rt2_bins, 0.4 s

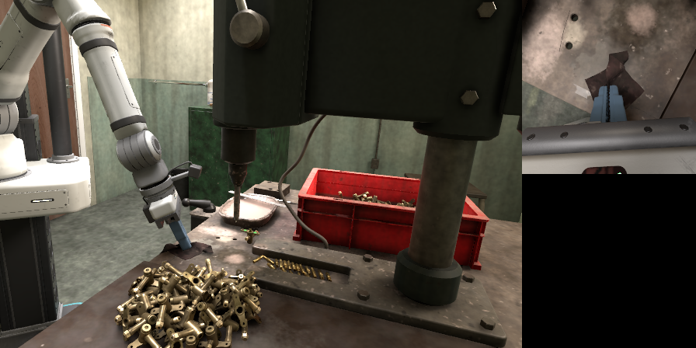R 438 405 12, 10 38 -92, 97 -25 0, 2. Camera 1141 238 364, -87 43 -26, 43 90 5

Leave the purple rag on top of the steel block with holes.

0 103 151 128 128 128 128 243
